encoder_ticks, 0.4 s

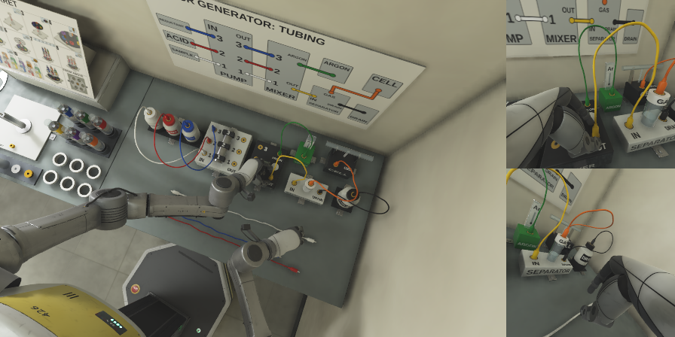R joints 4 34 -47 102 -30 -81 100, 524 -316 86, 26 -16 -95, 71 -63 31, 13, tips 15 30 134, 17 72 136, 7 47 80, -11 43 71. L joints 33 1 -61 57 -20 -40 115, 660 -144 67, 21 -53 -82, -96 -26 -7, 14, tips 15 -29 135, 16 -72 136, 7 -47 80, -11 -44 71. Torso joints 922. Base. Camera 415 -222 1231, 20 12 -97, 51 -86 0
2095,2435,1511,3211,1707,1125,3187,13,15,30,134,17,72,136,7,47,80,-11,43,71,2423,2055,1348,2701,1815,1598,3357,14,15,-29,135,16,-72,136,7,-47,80,-11,-44,71,922,0,0,2048

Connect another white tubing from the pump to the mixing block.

2133,2459,1450,3200,1710,1090,3051,13,15,29,134,16,72,136,7,47,81,-11,43,71,2417,2072,1350,2746,1831,1575,3336,14,15,-29,135,16,-72,136,7,-47,79,-11,-44,72,922,0,0,2048
